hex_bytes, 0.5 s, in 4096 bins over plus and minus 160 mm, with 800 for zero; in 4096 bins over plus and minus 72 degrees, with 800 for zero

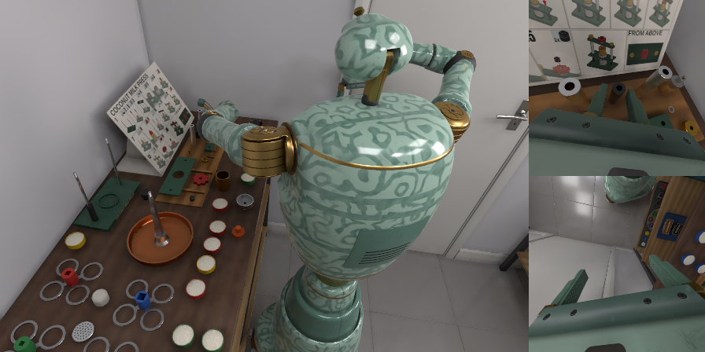R 345 609 1077, 0 100 0, -96 0 -28, 110. L -249 831 1220, -65 64 41, 52 -1 85, 34. Base. Camera 892, 3 67 74, 100 -4 0

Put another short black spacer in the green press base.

8008008008008008000008847FA794800800800FFF800800800
